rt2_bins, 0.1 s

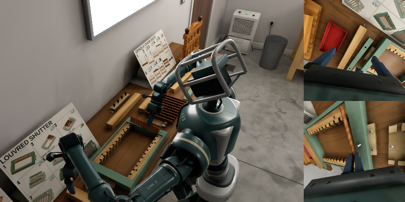R 357 -98 82, 5 50 -87, -1 -87 -50, 6. L 410 413 186, 1 0 -100, 26 -97 0, 110. Base. Camera -104 829 1075, 34 -70 -63, -89 -46 3

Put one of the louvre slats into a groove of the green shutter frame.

0 128 130 125 128 128 128 255 128 128 128 128 128 128 0 128 128 128
